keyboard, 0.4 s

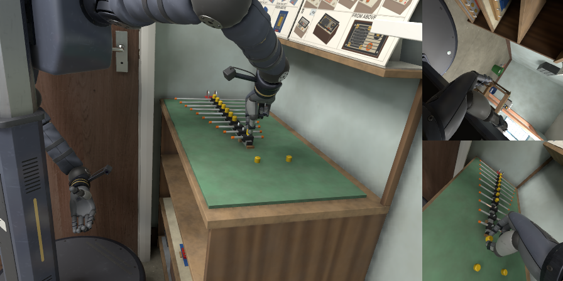R 140 332 909, 0 100 -1, -5 1 100, 3, tips 15 34 124, 16 59 125, 7 44 65, -10 41 58, -22 40 52. L -333 596 841, 7 -48 -87, -47 -79 40, 96, tips 15 12 123, 21 -106 124, 4 -106 125, -13 -107 122, -28 -104 102. Base. Camera 1217, 3 38 92, 100 -9 0

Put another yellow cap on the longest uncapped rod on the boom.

R> a10 w90 e11 x2 middle 0 1 -2 ring 0 0 -1 little 0 1 -1
